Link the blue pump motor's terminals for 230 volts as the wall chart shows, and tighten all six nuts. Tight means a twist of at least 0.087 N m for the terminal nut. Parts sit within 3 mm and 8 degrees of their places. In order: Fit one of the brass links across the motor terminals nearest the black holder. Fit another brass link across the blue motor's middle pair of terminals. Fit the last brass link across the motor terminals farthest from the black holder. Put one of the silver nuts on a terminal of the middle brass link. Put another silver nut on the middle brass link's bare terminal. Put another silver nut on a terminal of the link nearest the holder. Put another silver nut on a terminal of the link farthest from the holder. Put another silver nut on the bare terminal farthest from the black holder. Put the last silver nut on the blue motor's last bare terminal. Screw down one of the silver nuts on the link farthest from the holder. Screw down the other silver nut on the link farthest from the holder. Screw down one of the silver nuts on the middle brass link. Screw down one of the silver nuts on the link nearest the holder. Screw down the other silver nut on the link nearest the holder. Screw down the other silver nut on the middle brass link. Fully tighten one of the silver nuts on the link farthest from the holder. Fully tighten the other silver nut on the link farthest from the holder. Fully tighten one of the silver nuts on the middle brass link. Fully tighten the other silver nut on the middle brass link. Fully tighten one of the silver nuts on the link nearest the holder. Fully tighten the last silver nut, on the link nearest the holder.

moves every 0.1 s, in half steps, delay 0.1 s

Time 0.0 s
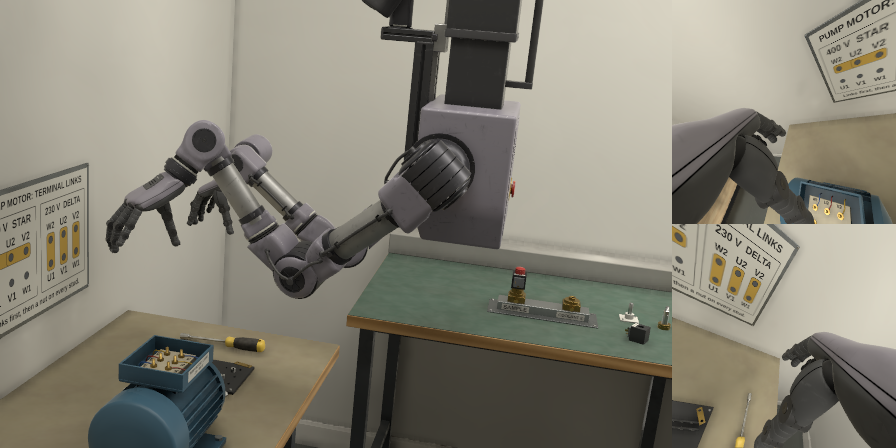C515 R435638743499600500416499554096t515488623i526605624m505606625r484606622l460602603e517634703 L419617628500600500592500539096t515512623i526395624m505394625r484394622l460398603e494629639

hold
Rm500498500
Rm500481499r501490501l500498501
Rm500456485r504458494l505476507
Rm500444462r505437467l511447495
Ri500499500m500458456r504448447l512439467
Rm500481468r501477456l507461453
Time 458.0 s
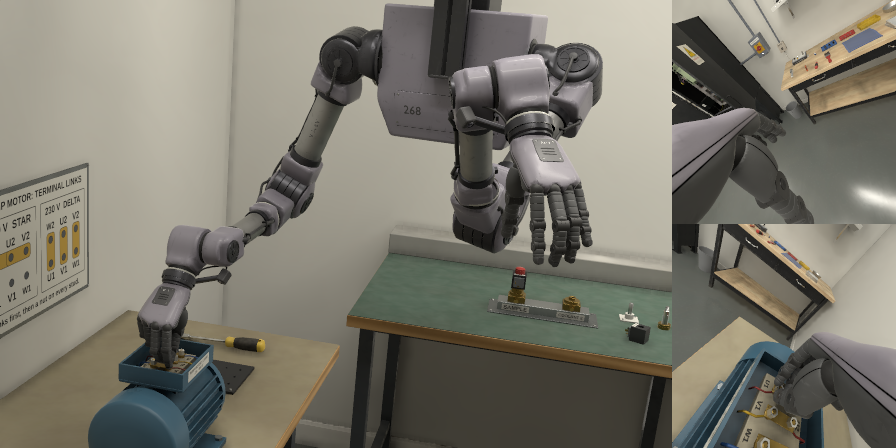C515 R434669614500600500469500405000t514538623i521557626m505545620r488543556l472540551e483606704 L568573512500600500477500597096t515512623i526395624m505394625r484394622l460398603e569585587

Rt500499500
R500496500i500501500m500502500
R500494500t500498500i500503500m500504501
R500490500t500497500i500503500m500504501
R499488497t500498500m500508502r500499503l500499503
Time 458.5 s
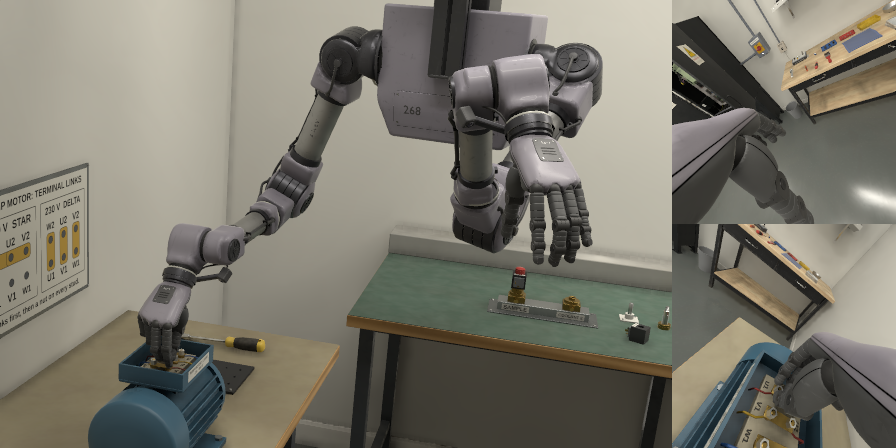C515 R434668614500600500469500405002t514536624i522559626m505547620r488543556l472540551e483606705 L567573512500600500477500597096t515512623i526395624m505394625r484394622l460398603e569585587

R488486493m500509503r500499505l501498505
R475488487t501499500m500509503r500499505l501498506
R468492484t501499501r500499505l500499505
R471498485m500504502r500499504
R482500491m500502501r500498504l500500502
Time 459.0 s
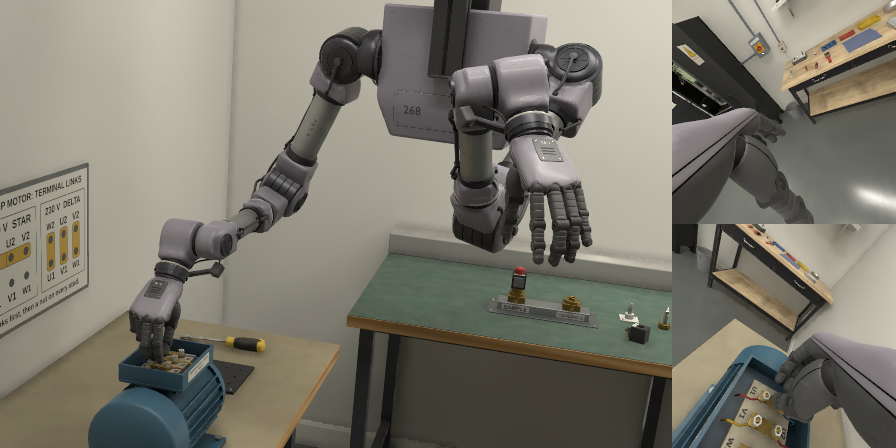C515 R430665611500600500469500405011t515534624i522561626m505559624r488542562l473538557e479605702 L567573512500600500477500597096t515512623i526395624m505394625r484394622l460398603e569585587

hold
Rr500499502l500500501
hold
hold
R498502510500494500500
R499502521500488500500
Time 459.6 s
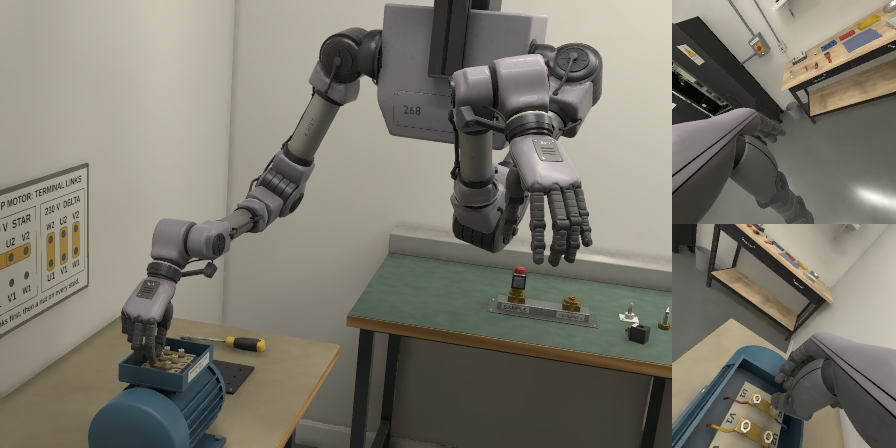C515 R428665610500600500469500405013t515533625i522561626m505560625r489540566l473538559e477605701 L567573512500600500477500597096t515512623i526395624m505394625r484394622l460398603e569585587

R497500526500476500500
R497500525500464500500
R496500516498454499500
R498500506498446499500
R498500499500432500500
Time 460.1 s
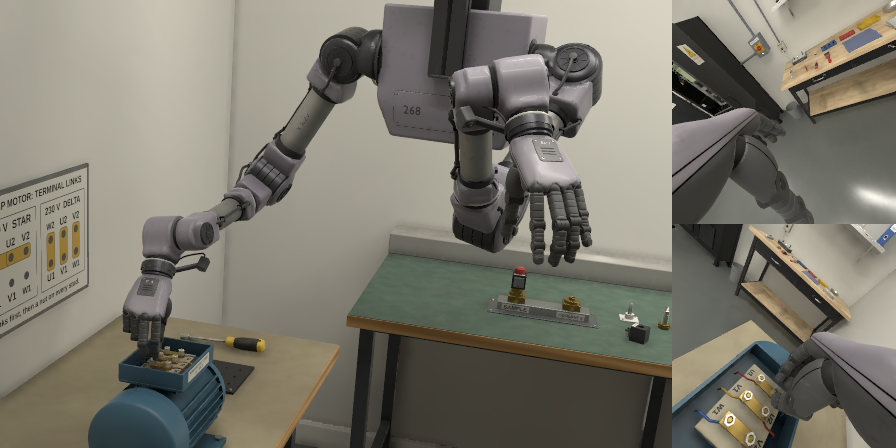C515 R427666616500600500495500400013t515533625i522561626m505560625r489540566l473538559e469599706 L567573512500600500477500597096t515512623i526395624m505394625r484394622l460398603e569585587

R498500499501422498500
R498498499501428498500
R499500497500438500500
R501506498500448500500
R501508498501458498500
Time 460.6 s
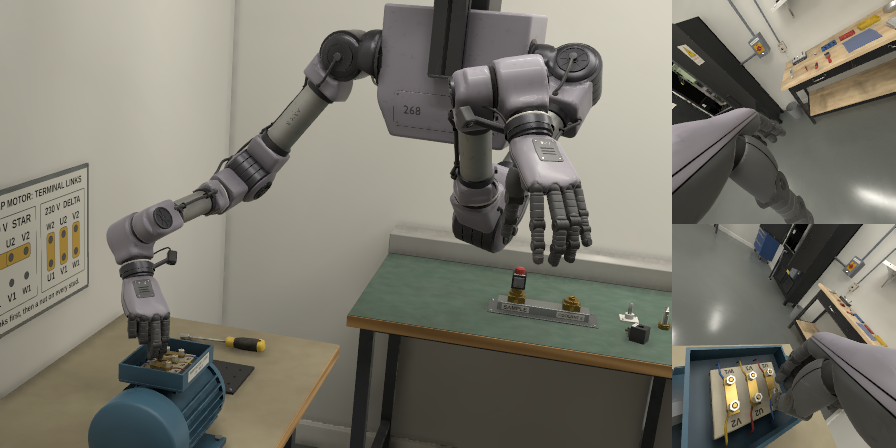C515 R427666616499600500555500416013t515533625i522561626m505560625r489540566l473538559e460596695 L567573512500600500477500597096t515512623i526395624m505394625r484394622l460398603e569585587

R500510500501472498500
R500512500500480500500t500502500i500497500m500499500
R502510501502490501500t500506500i499494500m500495500
R502506501502496501500i499494500
Rt500505500i499493499m500495500
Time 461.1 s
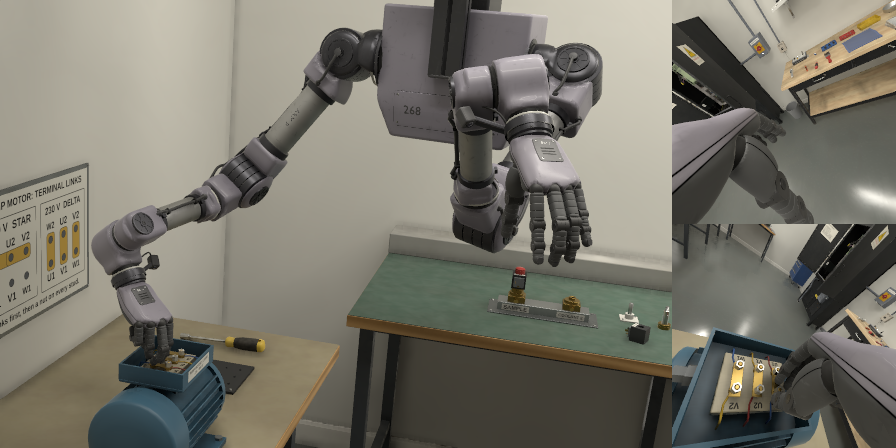C515 R427669616500600500574500433009t515535625i521559626m505559625r489540566l473538559e459597685 L567573512500600500477500597096t515512623i526395624m505394625r484394622l460398603e569585588

Rt500500499i500498499
R500502500500502500500t501508497i500495498m500497498r500500499l500500499
Rt502516494i499492497m500494496r500500497l500500497
R499500502500506500500t502521492i499489496m500492495
R500500500500512500500m500492496r500500497
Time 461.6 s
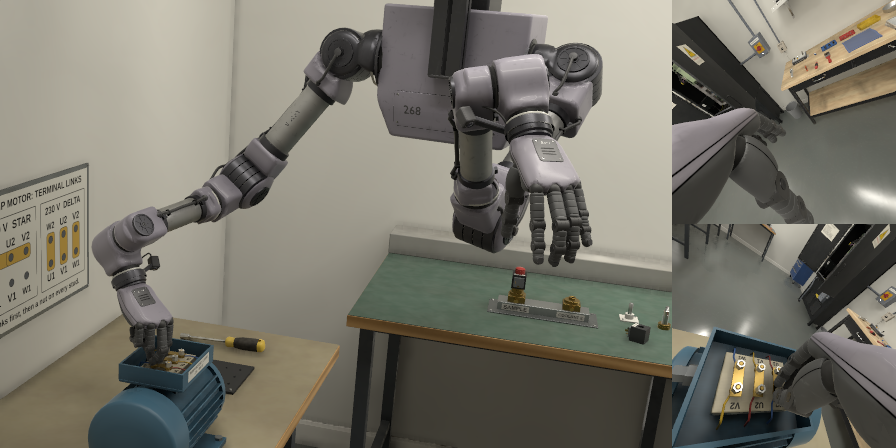C515 R427669616500600500574500432001t515539624i521555625m505555624r489540564l473538558e460597685 L567573512500600500477500597096t515512623i526395624m505394625r484394622l460398603e569585587

R500500500500522500500r500500497l500500498
R500500500500530500500t503518493l500500498
R500502500500538500500r500500497l500500498
R501502498500542500500r500500497l500500498
R501502498500542500500
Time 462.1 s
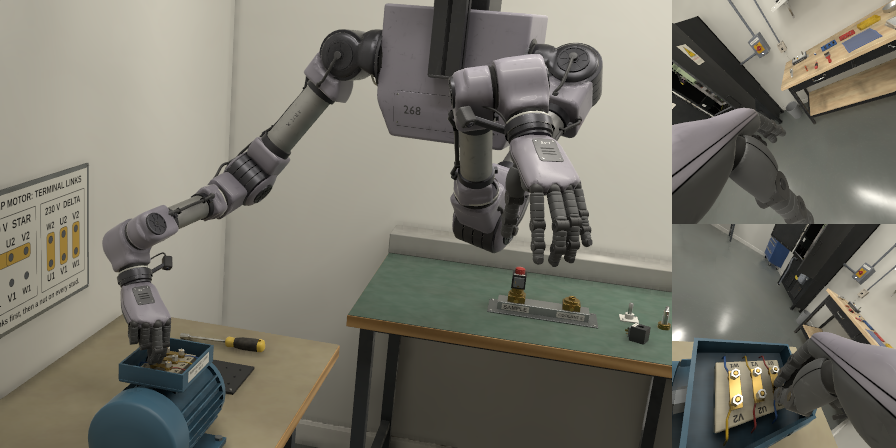C515 R427669616500600500554500416000t514540624i521555625m505555625r489540560l473538555e461597692 L567573512500600500477500597096t515512623i526395624m505394625r484394622l460398603e569585587

R501502498498544499500r500501498l500501498
R500502500498544499500
R500502500499544502500
R501502498499544502500m500491496r500501499l500501499
R499502497500544500500
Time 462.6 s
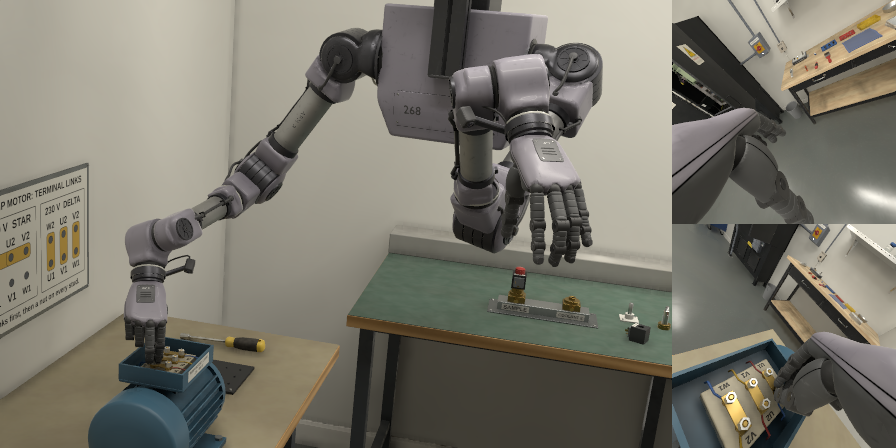C515 R427669616500600500516500401000t514540624i521554625m505556625r488541558l473539552e466598702 L568573512500600500477500597096t515512623i526395624m505394625r484394622l460398603e569585587

R499502497500544500500
R498504499500544500500t504515495i500495498r500501499l500501499
R499508502502544501500t502511496i500495498m500494497
R499508502502544501500t502512495i500494498
R499508502502546501500t503513494i499493497m500494496
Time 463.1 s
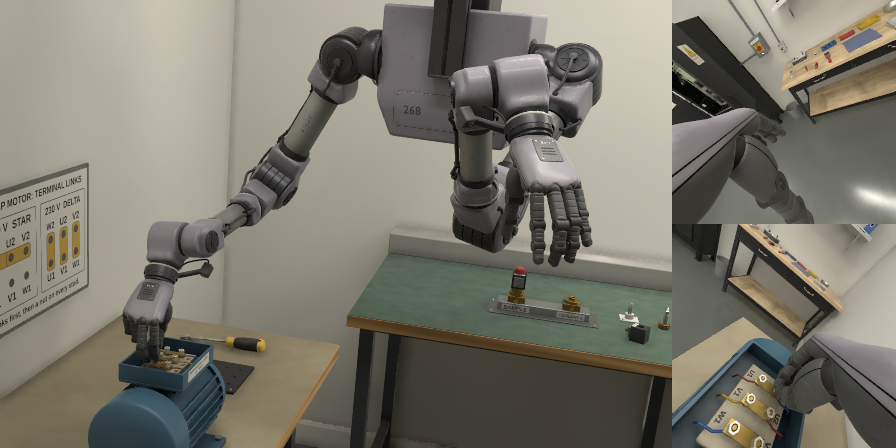C515 R427668615501600500475500403000t514544623i521551624m505554624r488542556l472540551e474602705 L567573512500600500477500597096t515512623i526395624m505394625r484394622l460398603e569585587

R499508502502544501500t503514494m500493496
R501508503502544501500
R501508503500544500500m500496498
R501508503500544500500
R501508503502544501500
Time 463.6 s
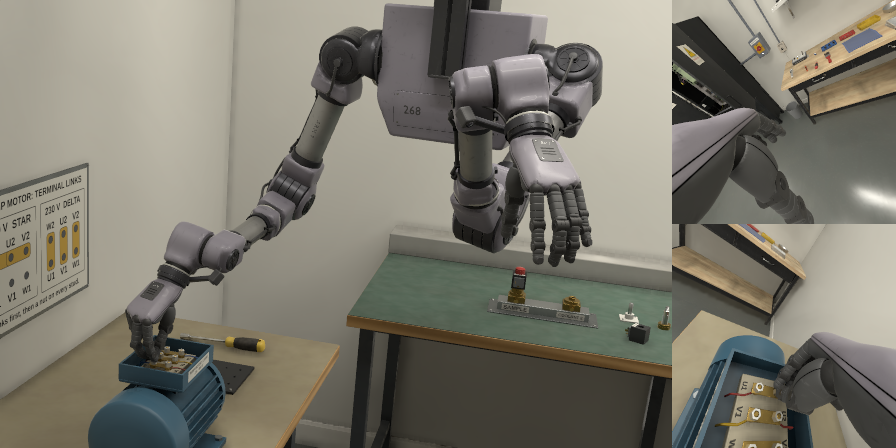C515 R427668615501600499439500421000t513544622i521552624m505552623r488542556l472540551e484607703 L567573512500600500477500597096t515512623i526395624m505394625r484394622l460398603e569585587

R502508501502546501500
R502508501502546501500
R502508501502544501500
R502508501502544501500
R502508501503546499500
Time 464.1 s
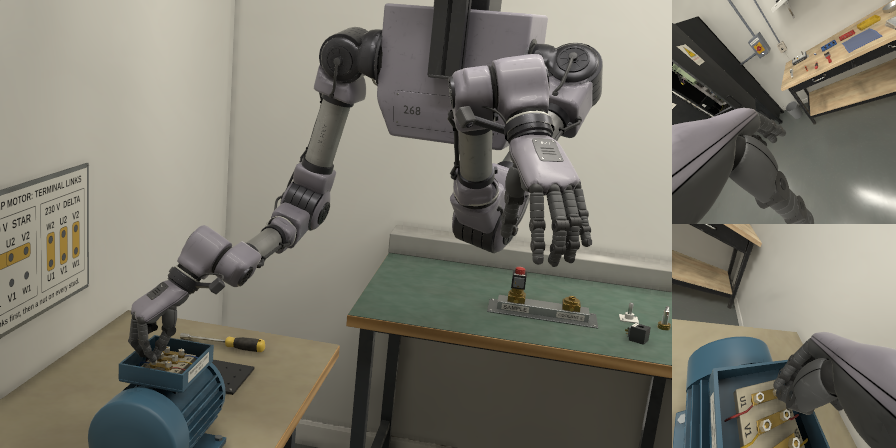C515 R427668615500600499412499452000t513544622i521551624m505553623r488542556l472540551e492610696 L567573512500600500477500597096t515512623i526395624m505394625r484394622l460398603e569585588

R502508501503544499500
R502508501502538501500
R501508503500530500500
R499508502501522498500
R499508502503516499500
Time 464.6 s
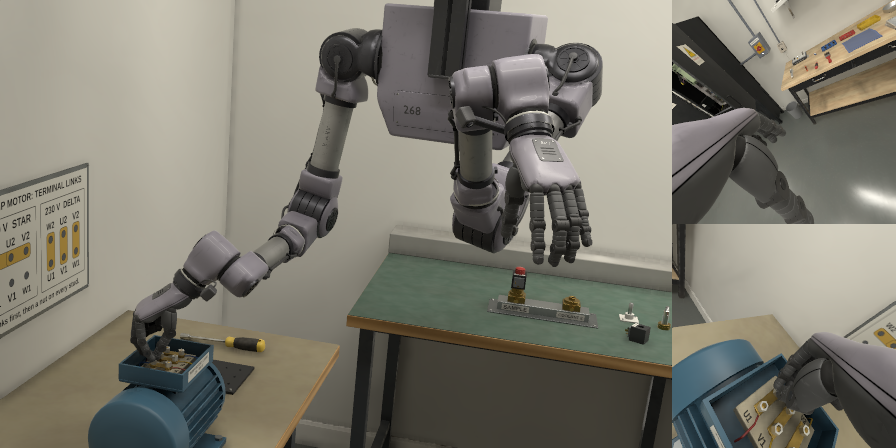C515 R427668615500600499401500484000t513544622i521551624m505552623r488542556l472540551e497612688 L567573512500600500477500597096t515512623i526395624m505394625r484394622l460398603e569585588

hold
Rt504513494i499494497
Rt504508497i500497499m500499499r500500502l500499502
R502508501t503497500i500504500m500504501r500498506l500499504
Rt502490502i501509501m500508502r500498507l501497506
Rt502488502i501510501m500508502l500498507
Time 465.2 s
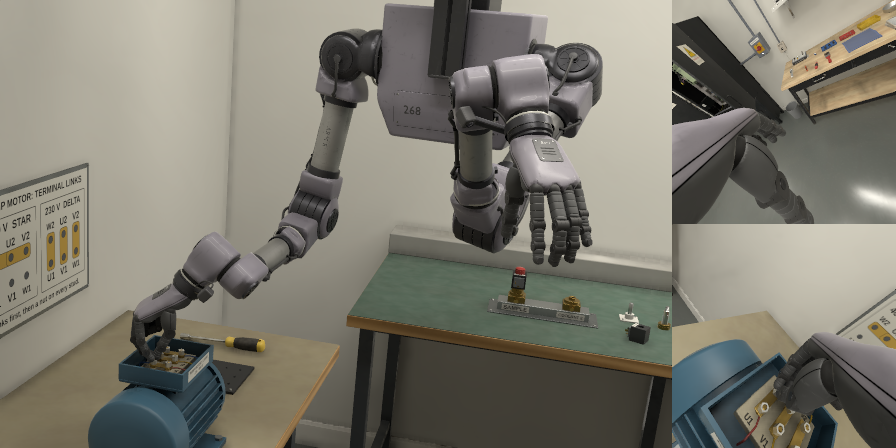C515 R427668615500600500401500489000t513544622i521552624m505553623r488542558l472539553e497612686 L567573512500600500477500597096t515512623i526395624m505394625r484394622l460398603e569585587

Rt502487503i501508501r500499505
Rt502487503i500503501
Rt501492502
R498498499500502500500t499500500i500499500
Rt499502500
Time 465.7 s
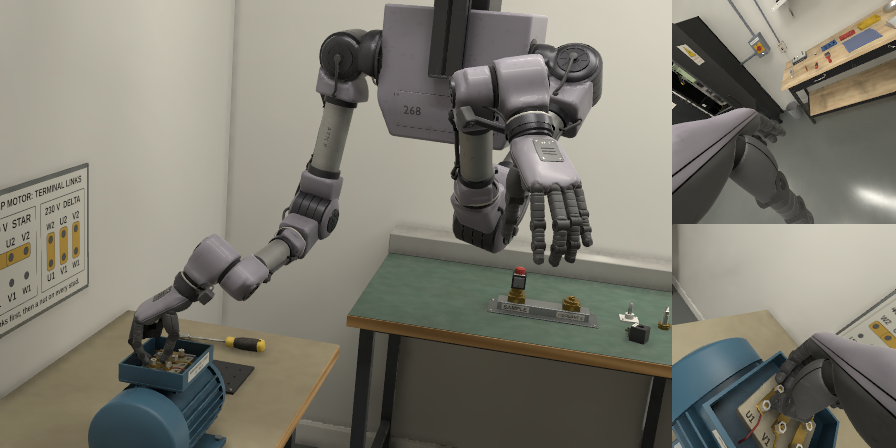C515 R427669615500600500401500489017t516530625i522562626m505561625r489540566l473537560e497613686 L568573512500600500477500597096t515512623i526395624m505394625r484394622l460398603e569585587

R500494500500500500500
R500490500t500502500
R497488501
R488488509
R479488518
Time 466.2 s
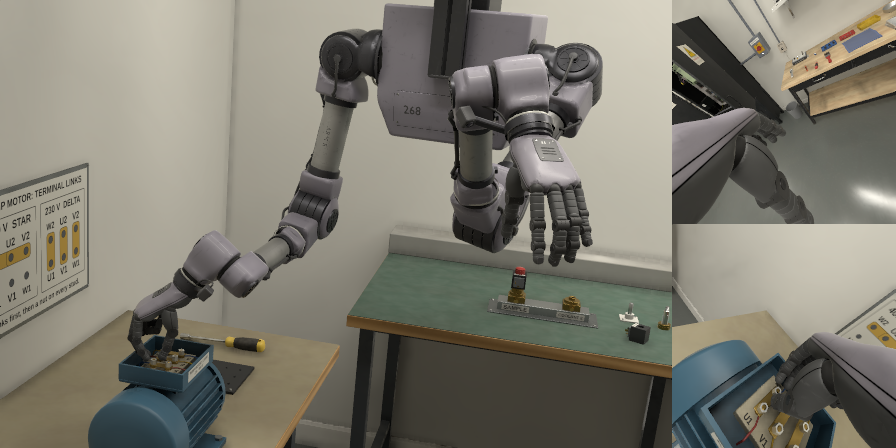C515 R427667615500600500401500490014t515532625i522561625m505561625r489540566l473537560e497612686 L568573512500600500477500597096t515512623i526395624m505394625r484394622l460398603e569585587

R473492522
R473498520
R483500513
hold
hold
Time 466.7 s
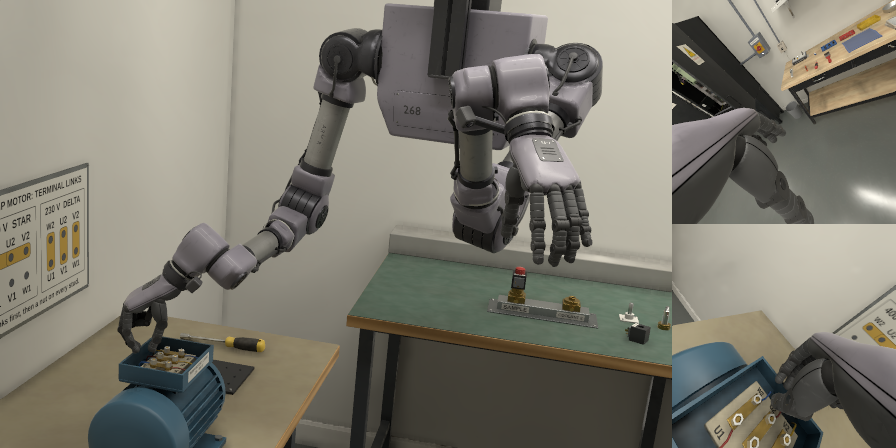C515 R421666620500600500401500490014t515532625i522561625m505561625r489540566l473537560e491611691 L567573512500600500477500597096t515512623i526395624m505394625r484394622l460398603e569585587

hold
R506500496500494500500
R514500490500486500500
R520502486500476500500
R523502483500468500500
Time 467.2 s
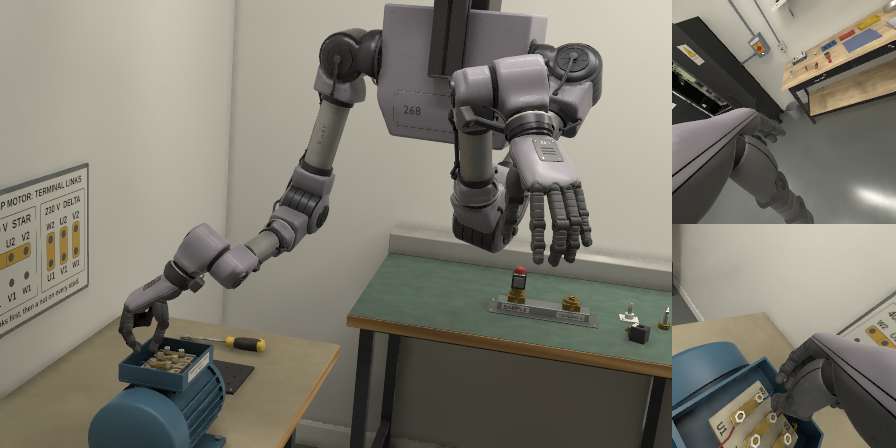C515 R422665619500600500401500485014t515532625i522561625m505561625r489540566l473537560e492611691 L567573512500600500477500597096t515512623i526395624m505394625r484394622l460398603e569585587

R523500485500462500500
R517500489500458500500
R508500496500450500500
R503500499498440499500
R500506500498444499500
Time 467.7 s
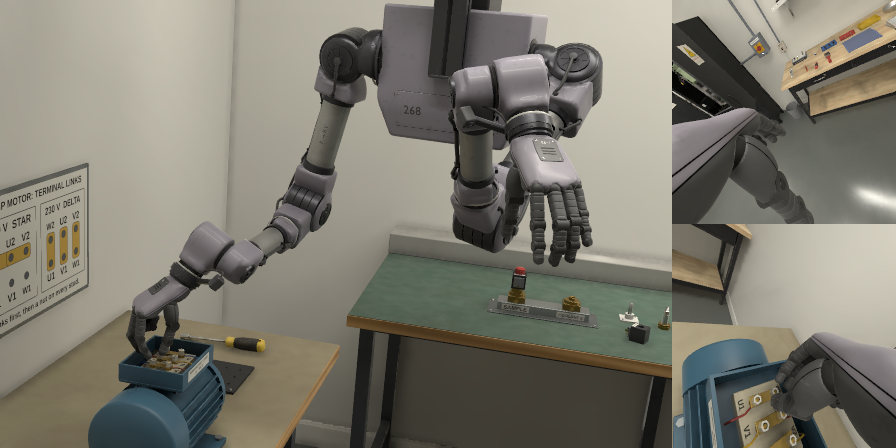C515 R427666615500600501414500450014t515532625i522561625m505561625r489540566l473537560e492610696 L568573512500600500477500597096t515512623i526395624m505394625r484394622l460398603e569585587

R498510499500458500500
R500514500500470500500
R500512500498480499500t500503500i500498500m500498500
R499510502t500506500i500495500m500495500
R500506500501496498500t500506500m500495500
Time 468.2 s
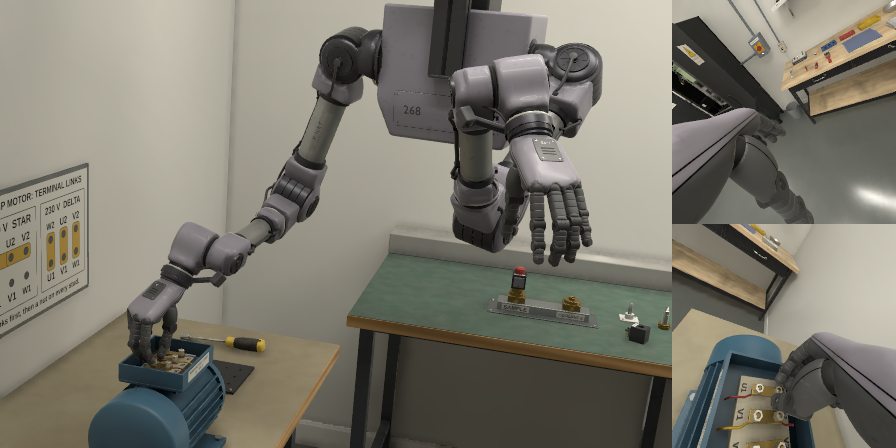C515 R427668615499600500438500422013t515533625i522561625m505561625r489540566l473537560e486607702 L568573512500600500477500597096t515512623i526395624m505394625r484394622l460398603e569585587

Rt500506500i500495500m500495500
Rt500501500i500499500m500495500
R500500500500502500500t500503499i500499500m500499500
Rt501513496i500494498m500496498r500500499l500500499
R500502500500502500500t503523491i499489496m500492495r500500497l500500497
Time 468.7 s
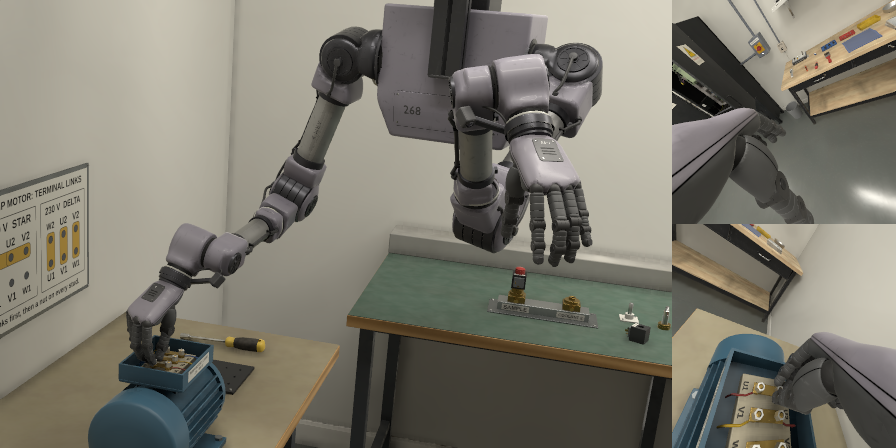C515 R427669615500600500439500421004t515537625i521557626m505555626r489540566l473537560e485607702 L567573512500600500477500597096t515512623i526395624m505394625r484394622l460398603e569585587

Rt504528488i499486494m500488493
R498500499500504500500r500500497
Rr500500497l500500498
R498500499500506500500l500500498
R496500499499510502500r500500497l500500498
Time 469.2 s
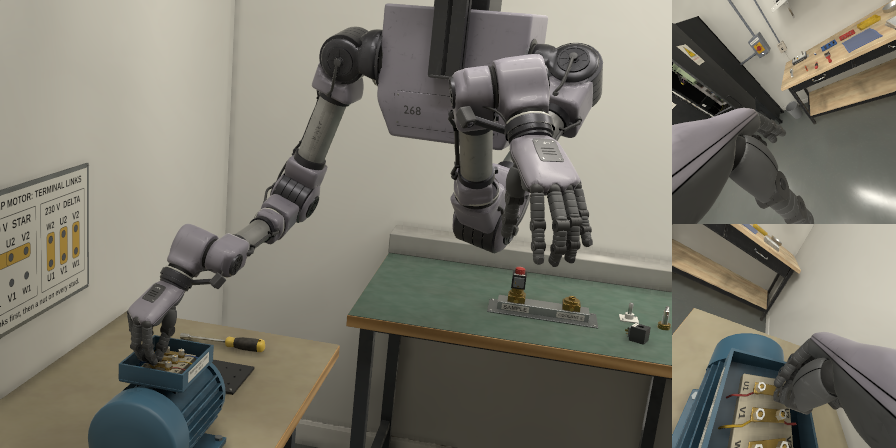C515 R427669615500600500437500422000t514540624i521555625m505554625r489540562l473537556e486608702 L568573512500600500477500597096t515512623i526395624m505394625r484394622l460398603e569585587

R496500499499514502500r500501497l500500498
R496500501500518500500
R494502500500518500500t505527488r500501498l500501498
R494502500500518500500
R493500502500518500500r500501498l500501498
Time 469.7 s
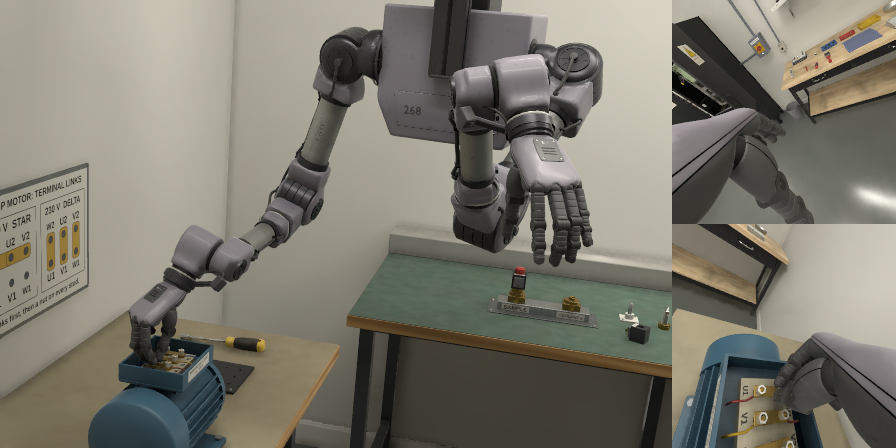C515 R427669615500600500427500431000t513539625i521554625m505554625r488541558l473538553e489609700 L568573512500600500477500597096t515512623i526395624m505394625r484394622l460398603e569585587

R493500502500518500500
R495502502501518503500
R495502502501516503500r500501499l500501499
R495502502500518500500
R495500502500518500500
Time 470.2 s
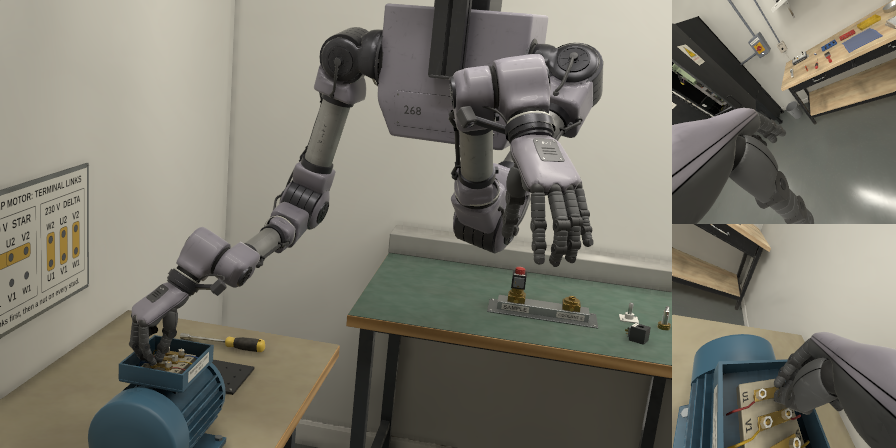C515 R427669615500600500417500444000t513539625i521554625m505554625r488542556l473539551e492610697 L568573512500600500477500597096t515512623i526395624m505394625r484394622l460398603e569585587

R495500502502518501500
R495502502502518501500
R494502504500518500500t507528488l500501500
R494502504500518500500
R494502504502518501500
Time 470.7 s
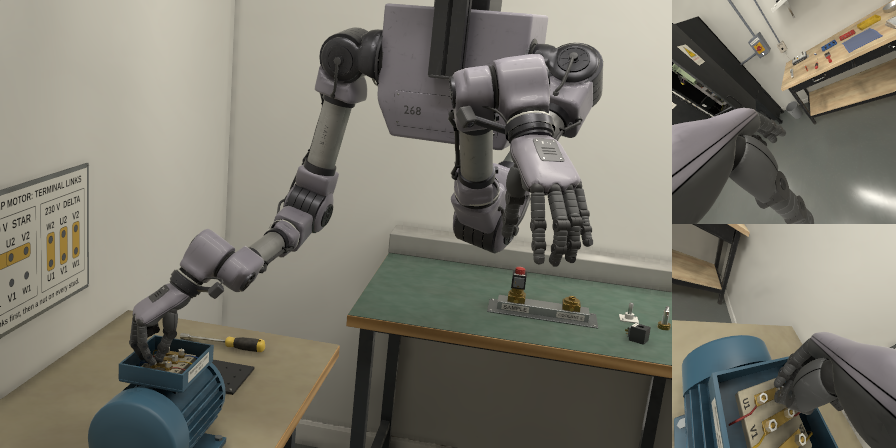C515 R427669615500600499409500458000t512539625i521554625m505554625r488543556l472540551e494611694 L568572512500600500477500597096t515512623i526395624m505394625r484394622l460398603e569585587

R494502504502518501500
R496502505500518500500t510528487i499490496
R496502505500518500500
R496502505502518501500t512529487
R496502505502520501500
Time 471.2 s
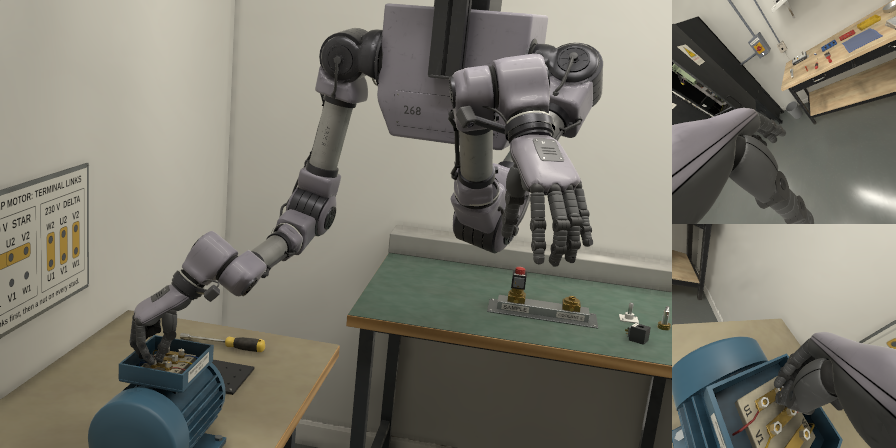C515 R427669615500600499404500473001t510539624i521554625m505554624r488543556l472540551e496612690 L568573512500600500477500597096t515512623i526395624m505394625r484394622l460398603e569585587

R497502501500518500500i499485494m500499500
R497502501500516500500t511528488i499486495m500497499
R497502501500514500500
R497502501500510500500
R497502501500506500500
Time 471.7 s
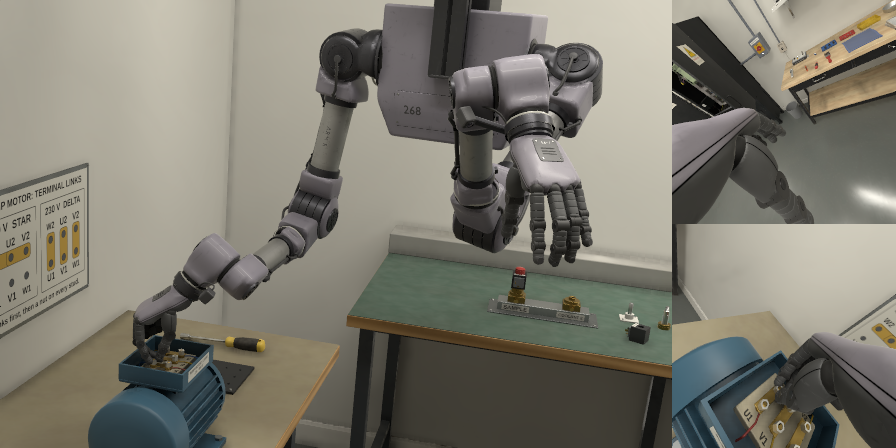C515 R427669616500600500401500487000t511539624i521556626m505547622r488543556l472540551e497612687 L568573512500600500477500597096t515512623i526395624m505394625r484394622l460398603e569585587

R498502499t510522491i499490496
R499500497t503508498i500496499m500499500
R501500496t500499500i500501500m500501500
R502498494
Ri500501500m500502500
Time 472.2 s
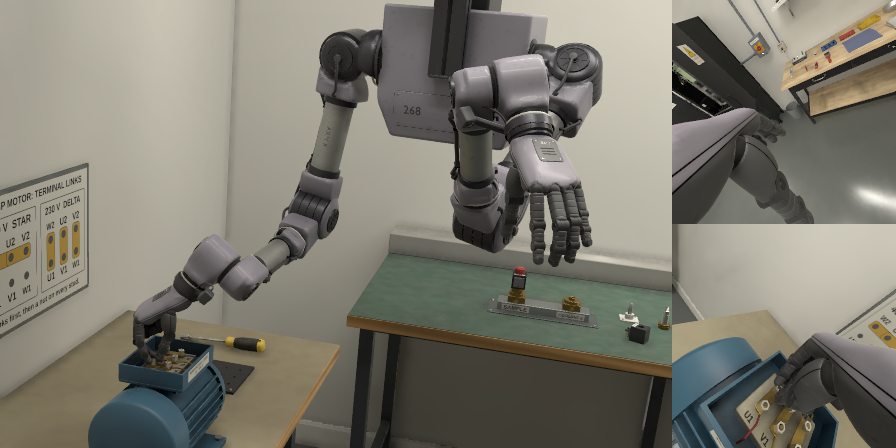C515 R427669616500600500401500489000t511538625i521557626m505547622r488543556l472540551e497612686 L567573512500600500477500597096t515512623i526395624m505394625r484394622l460398603e569585587

R501496498t501499500
R501494498t501497500i500503500m500504501
R501490498t502493499i501506499m500510501r500499503l500499502
R497488501t502495499i500505499m500511502r500498506l501498505
R488488509t503498500i500502500m500510503r500498508l501497506
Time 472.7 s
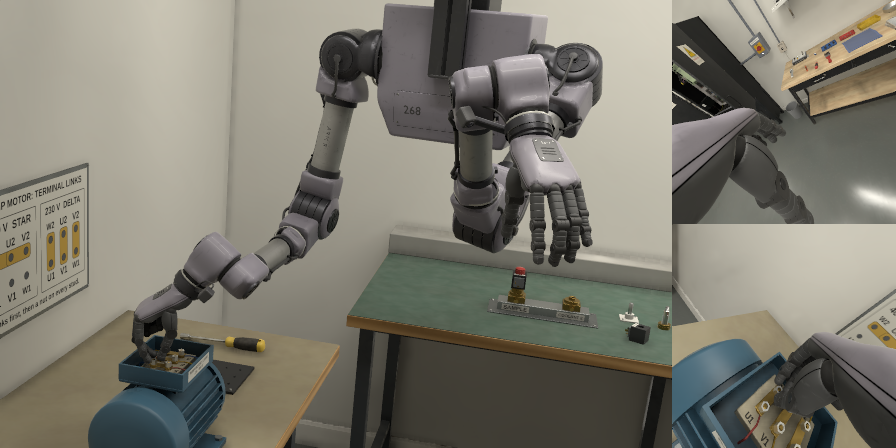C515 R427668615500600500401500490007t512534625i522560626m505552622r488542556l472540551e497612686 L568573512500600500477500597096t515512623i526395624m505394625r484394622l460398603e569585587

R479490518i500499500m500504502l500498505
R473494522i500498500r500500504l500500504
R473496520r500500503
R483498513l500500502
hold
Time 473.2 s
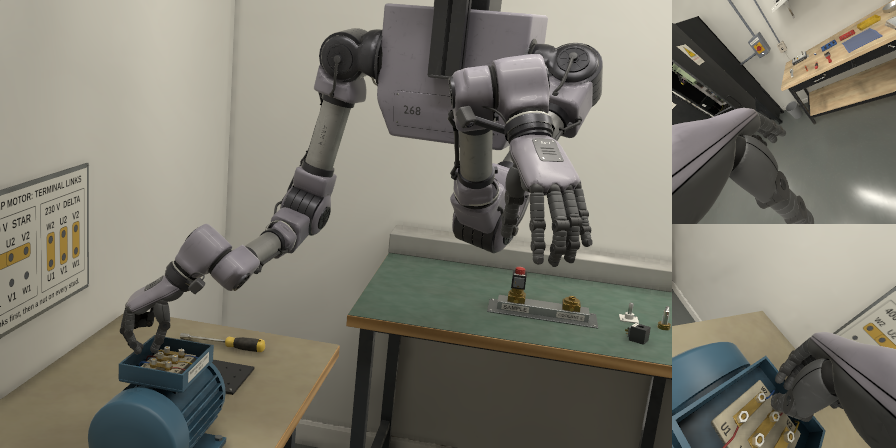C515 R422666619500600500401500490014t515532625i522561625m505561625r489540565l473538559e492611690 L567573512500600500477500597096t515512623i526395624m505394625r484394622l460398603e569585587

hold
hold
R506500496500494500500
R514500490500488500500
R520502486500476500500
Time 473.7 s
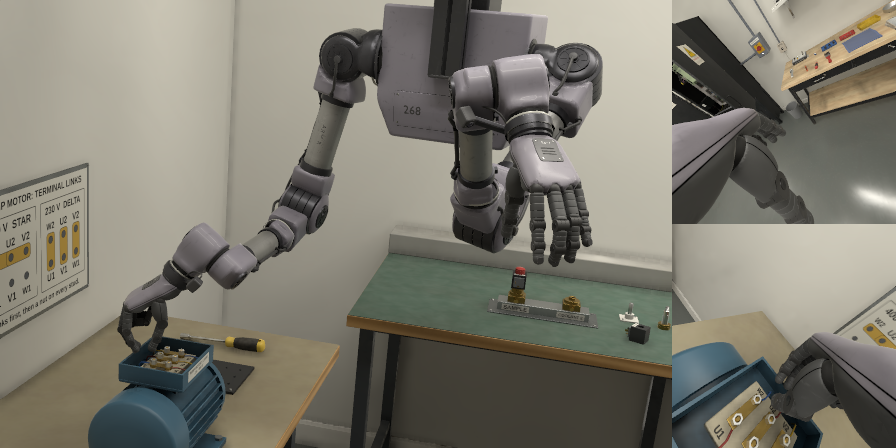C515 R422665619500600500401500488014t515532625i522561625m505561625r489540566l473537560e492611691 L567573512500600500477500597096t515512623i526395624m505394625r484394622l460398603e569585587

R523502483500466500500
R520502486500464500500
R517502489500460500500
R508500495500452500500
R502498501498442499500
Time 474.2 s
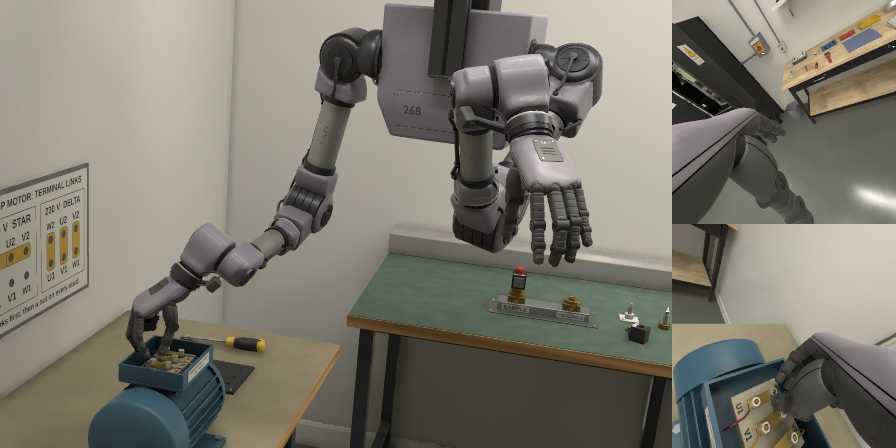C515 R427666615500600500409500459014t515532625i522561625m505561625r489540566l473537560e494611694 L568573512500600500477500597096t515512623i526395624m505394625r484394622l460398603e569585587

R499500504499428497500
R499500504501418498500
R497498501500412500500
R498498499498414499500
R498500499499422497500
